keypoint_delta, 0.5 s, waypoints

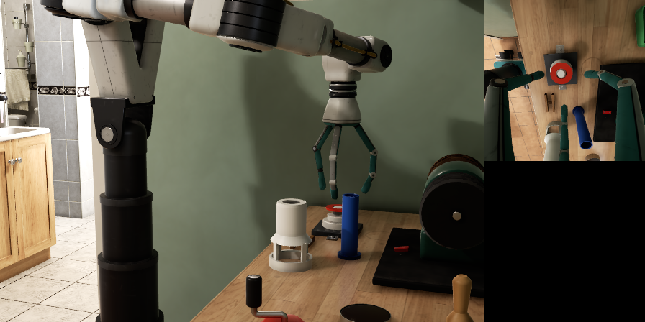R 219 280 1319, 0 100 0, 61 0 -79, 95, tips 0 -54 199, 47 27 199, -46 27 199. Camera 384, 0 16 99, 100 0 0

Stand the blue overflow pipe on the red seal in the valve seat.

R494445347496499505504500498t500498500i502501500m498502500
